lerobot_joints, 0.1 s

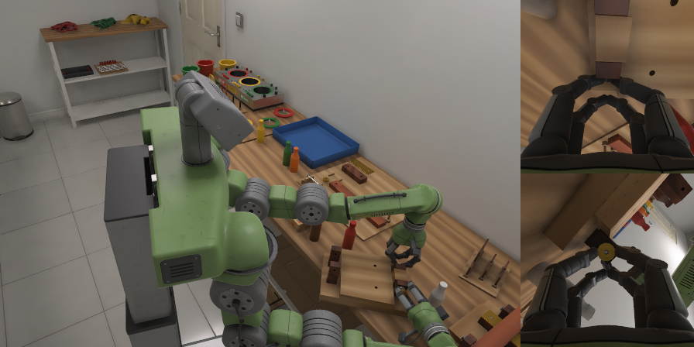R joints 25 5 71 16 121 -126 -90, 589 -170 76, 23 94 -24, -62 34 71, 21, tips 18 -19 146, 18 18 146, -18 6 144, -18 -7 144. L joints -25 55 27 27 55 -142 53, 634 -57 69, -1 1 -100, -89 46 1, 6, tips 18 11 144, 18 -11 145, -18 -4 146, -18 5 145. Torso joints 604. Base. Camera -41 -665 961, 25 76 -59, 96 -29 4
{"right_j1.pos": 24.9, "right_j2.pos": 5.0, "right_j3.pos": 70.5, "right_j4.pos": 16.5, "right_j5.pos": 120.5, "right_j6.pos": -126.0, "right_j7.pos": -89.7, "right_grip.pos": 17, "right_thumb_x.pos": 18.4, "right_thumb_y.pos": -19.2, "right_thumb_z.pos": 146.1, "right_index_x.pos": 18.4, "right_index_y.pos": 17.6, "right_index_z.pos": 146.1, "right_middle_x.pos": -18.4, "right_middle_y.pos": 6.3, "right_middle_z.pos": 144.2, "right_ring_x.pos": -18.4, "right_ring_y.pos": -6.6, "right_ring_z.pos": 144.1, "left_j1.pos": -24.7, "left_j2.pos": 55.0, "left_j3.pos": 26.8, "left_j4.pos": 27.4, "left_j5.pos": 55.4, "left_j6.pos": -141.9, "left_j7.pos": 52.7, "left_grip.pos": 5, "left_thumb_x.pos": 18.3, "left_thumb_y.pos": 11.1, "left_thumb_z.pos": 144.3, "left_index_x.pos": 18.4, "left_index_y.pos": -11.1, "left_index_z.pos": 144.8, "left_middle_x.pos": -18.4, "left_middle_y.pos": -3.9, "left_middle_z.pos": 145.9, "left_ring_x.pos": -18.4, "left_ring_y.pos": 4.6, "left_ring_z.pos": 145.5, "t1.pos": 604.3, "forward.pos": 0.0, "left.pos": 0.0, "turn_left.pos": 0.0}

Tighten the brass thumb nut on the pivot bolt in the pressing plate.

{"right_j1.pos": 24.8, "right_j2.pos": 4.2, "right_j3.pos": 70.9, "right_j4.pos": 17.4, "right_j5.pos": 120.0, "right_j6.pos": -125.3, "right_j7.pos": -90.7, "right_grip.pos": 5, "right_thumb_x.pos": 18.4, "right_thumb_y.pos": -18.8, "right_thumb_z.pos": 145.6, "right_index_x.pos": 18.4, "right_index_y.pos": 16.6, "right_index_z.pos": 145.5, "right_middle_x.pos": -18.4, "right_middle_y.pos": 6.4, "right_middle_z.pos": 143.7, "right_ring_x.pos": -18.4, "right_ring_y.pos": -6.7, "right_ring_z.pos": 143.6, "left_j1.pos": -24.7, "left_j2.pos": 54.9, "left_j3.pos": 26.9, "left_j4.pos": 27.4, "left_j5.pos": 55.4, "left_j6.pos": -141.9, "left_j7.pos": 52.7, "left_grip.pos": 0, "left_thumb_x.pos": 18.3, "left_thumb_y.pos": -27.0, "left_thumb_z.pos": 116.2, "left_index_x.pos": 18.4, "left_index_y.pos": 40.9, "left_index_z.pos": 93.8, "left_middle_x.pos": -18.4, "left_middle_y.pos": 48.1, "left_middle_z.pos": 88.0, "left_ring_x.pos": -18.4, "left_ring_y.pos": -47.4, "left_ring_z.pos": 89.6, "t1.pos": 604.3, "forward.pos": 0.0, "left.pos": 0.1, "turn_left.pos": 0.0}
